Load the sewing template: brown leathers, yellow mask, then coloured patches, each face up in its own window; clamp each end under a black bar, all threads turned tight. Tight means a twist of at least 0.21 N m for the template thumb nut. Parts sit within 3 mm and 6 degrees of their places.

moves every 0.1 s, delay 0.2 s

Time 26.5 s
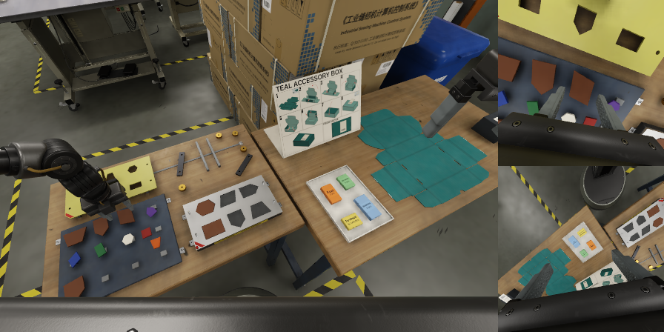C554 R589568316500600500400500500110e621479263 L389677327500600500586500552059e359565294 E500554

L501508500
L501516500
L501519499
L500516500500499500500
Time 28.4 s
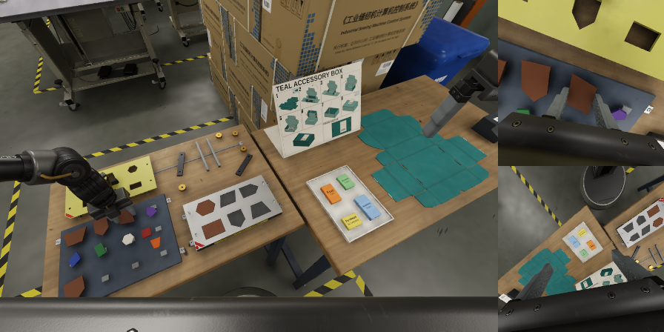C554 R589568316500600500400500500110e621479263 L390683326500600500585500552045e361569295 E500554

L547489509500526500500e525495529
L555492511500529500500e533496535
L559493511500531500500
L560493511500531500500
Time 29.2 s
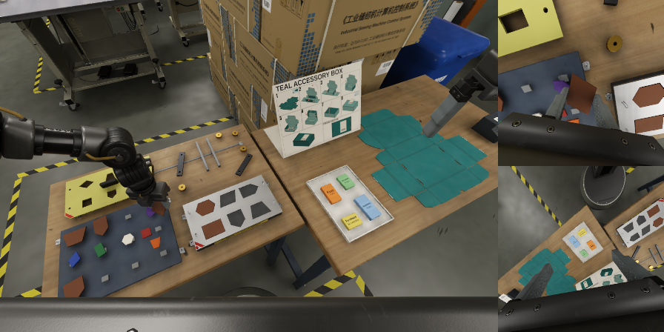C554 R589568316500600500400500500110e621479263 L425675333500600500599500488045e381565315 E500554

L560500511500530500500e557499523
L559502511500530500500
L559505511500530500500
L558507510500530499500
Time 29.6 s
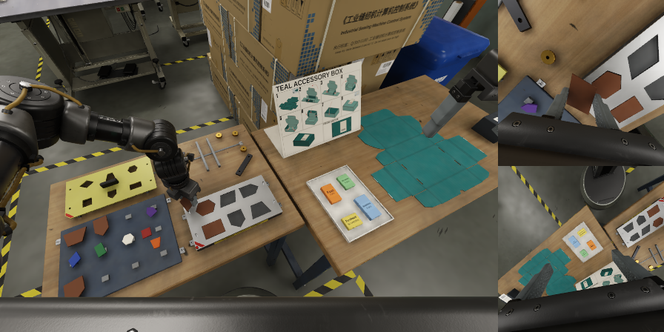C554 R589568316500600500400500500110e621479263 L449674338500600500585500447045e403565326 E500554

L553508510500528499500
L544508509501525499500
L528510505501517500500e529512499
L512512502501509500500e511515497
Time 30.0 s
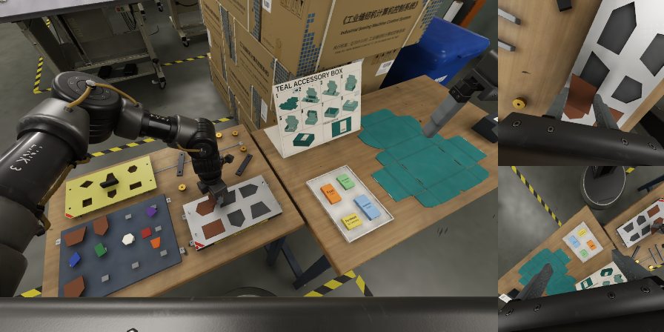C554 R589568316500600500400500500110e621479263 L472676342500600499557499418045e426567330 E500554

L501509500500503500500
hold
hold
L500500500500500500500
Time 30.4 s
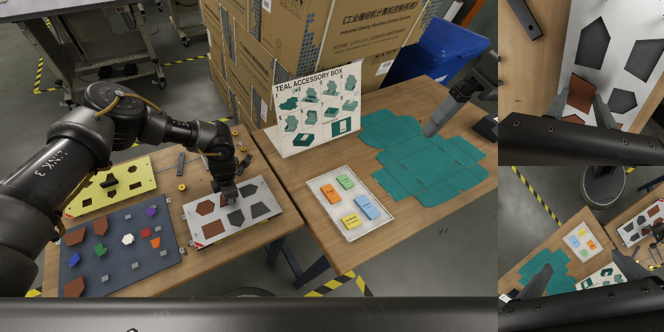C554 R589568316500600500400500500110e621479263 L479680344500600500542500409045e434572330 E500554

L501500500
L500501500
L499504499
L499505499500500500510
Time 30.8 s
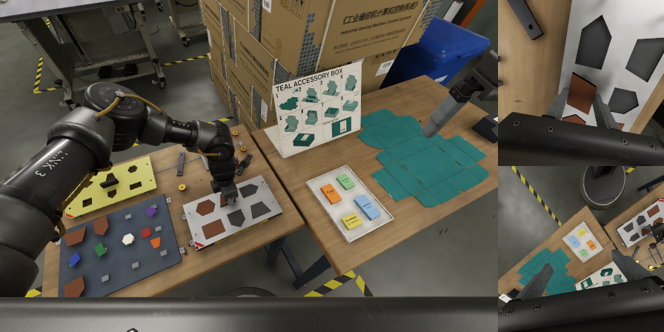C554 R589568316500600500400500500110e621479263 L479681344500600500542500409045e434572330 E500554

L500503500500500500509
hold
L500500500
hold
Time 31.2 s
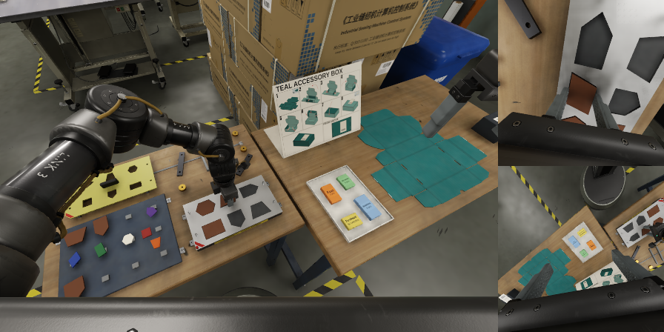C554 R589568316500600500400500500110e621479263 L479682343500600500542500409047e434573329 E500554

hold
hold
hold
hold
L500491500
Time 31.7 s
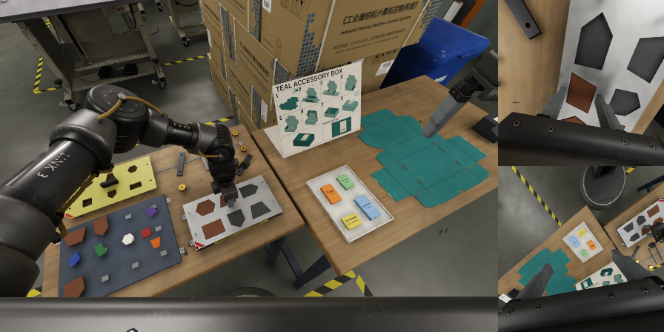C554 R589568316500600500400500500110e621479263 L479682343500600500542500409054e434573329 E500554

L497484499500498500500
L481481496500490500500
L462484491500482500500
L447487489500476500500
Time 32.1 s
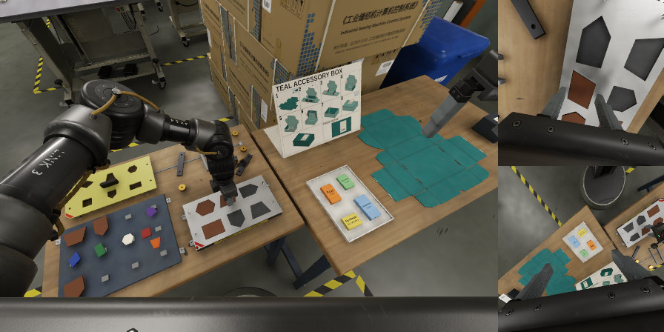C554 R589568316500600500400500500110e621479263 L478678343500600500544500410054e433571330 E500554

L440490486500474500500
L437493485500473500500
L437496485500473500500
L437498485499473500500e441496477
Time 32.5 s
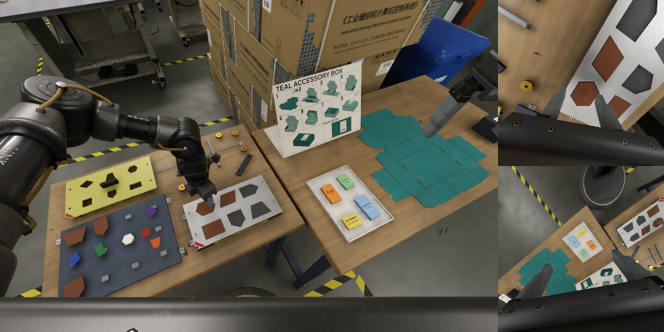C554 R589568316500600500400500500110e621479263 L457673338500600500571500429054e413567328 E500554

L437499485499473500500e443496473
L438499486500474500500e446495470
L436500485500473500500e448495466
L436499485500473500500
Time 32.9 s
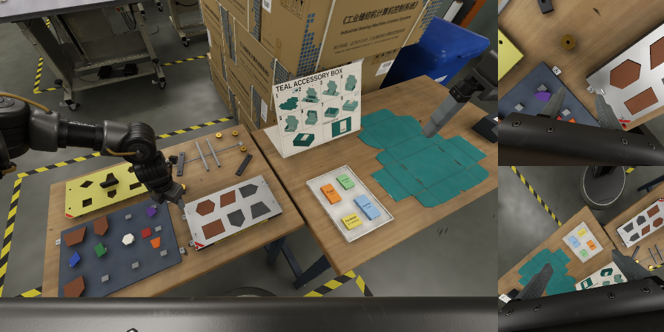C554 R589568316500600500400500500110e621479263 L432672332500600500592500460054e388566319 E500554

L438499486500473500500
L437499485500473500500
L437499485500473500503
L437499486500474500500
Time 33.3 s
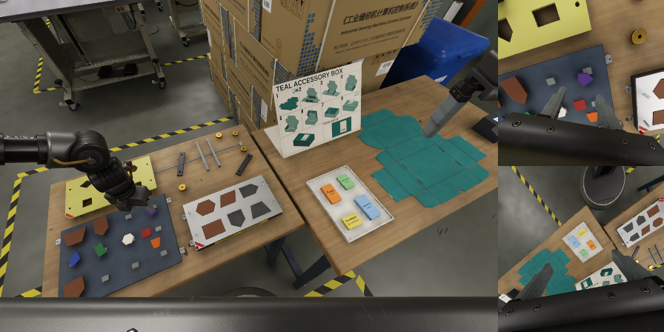C554 R589568316500600500400500500110e621479263 L406672327500600500600500498054e368564304 E500554

L438500486500474500500
L444502487500475501500e479495467
L452505488500477501500e486496476
L472510494500486500500e494502488
